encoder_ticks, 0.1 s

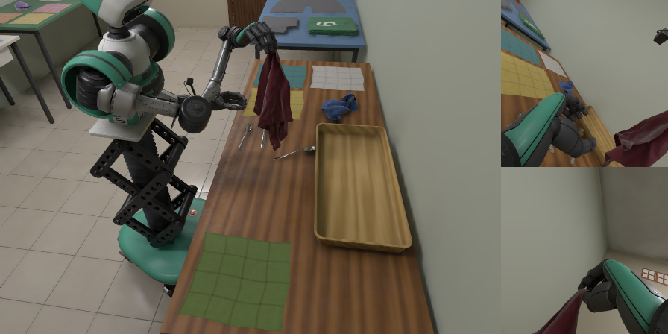R joints 71 -4 -64 91 121 115 -128, 530 -22 1267, 66 -66 -37, 26 -27 93, 0, tips 15 45 122, 20 55 125, 4 53 123, -13 50 122, -28 52 109. L joints -24 22 -36 135 99 55 -16, 388 107 988, 90 -42 -6, -42 -91 -1, 45, tips 15 -17 124, 21 -76 125, 4 -77 125, -13 -77 122, -28 -79 110. Torso joints 294. Base. Camera 626 -1031 1680, -13 74 -66, 99 15 -3
2856,2001,1321,3078,3427,3359,587,0,15,45,122,20,55,125,4,53,123,-13,50,122,-28,52,109,1776,2296,1633,3578,3171,2670,1870,45,15,-17,124,21,-76,125,4,-77,125,-13,-77,122,-28,-79,110,294,0,0,2048

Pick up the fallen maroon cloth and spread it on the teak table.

2856,2001,1321,3078,3427,3359,587,0,18,65,112,20,41,119,4,49,121,-13,50,122,-28,53,109,1776,2296,1633,3578,3171,2670,1870,45,15,-16,124,21,-76,125,4,-77,125,-13,-77,122,-27,-79,110,294,0,0,2048
